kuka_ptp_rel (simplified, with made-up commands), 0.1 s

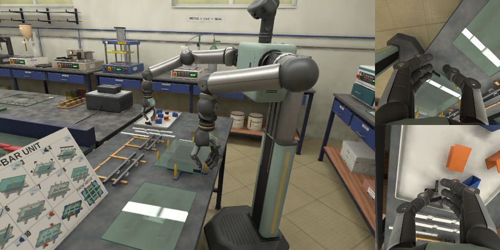R joints 89 33 -125 48 -64 23 -74, 635 -420 904, -4 0 -100, -100 -7 4, 14, tips 0 -17 145, 23 15 146, 0 15 146, -23 15 146. L joints 105 72 -117 121 -78 -2 -32, 410 376 991, -1 1 -100, 98 18 -1, 20, tips 0 20 144, 23 -18 146, 0 -18 146, -23 -19 146. Torso joints 829. Base. Camera 601 1156 1456, -14 -92 -36, -99 14 3

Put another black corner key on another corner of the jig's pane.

R: PTP_REL {A1 -0.24, A2 -0.18, A3 -0.16, A4 -0.57, A5 0.17, A6 0.27, A7 -0.22}
R: GRIP(15.2)
L: GRIP(20.0)
